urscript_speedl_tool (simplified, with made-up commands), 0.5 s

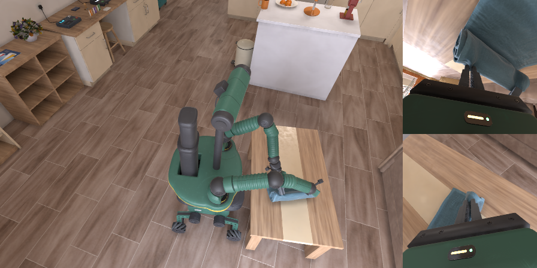R 772 1538 790, 43 82 39, 67 0 -74, 9. L 564 1538 766, 29 77 -57, 88 2 48, 7. Base. Camera 2103, 0 76 64, 100 0 0

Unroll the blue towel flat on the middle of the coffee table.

right: speedl(in_tool([-0.114, 0.104, 0.009, 0.00, 0.00, 0.00]), a=5)
right: rq_move(243)
left: speedl(in_tool([-0.045, -0.060, 0.135, 0.00, 0.00, 0.00]), a=5)
left: rq_move(240)
set_base([0.000, 0.000, 0.000])
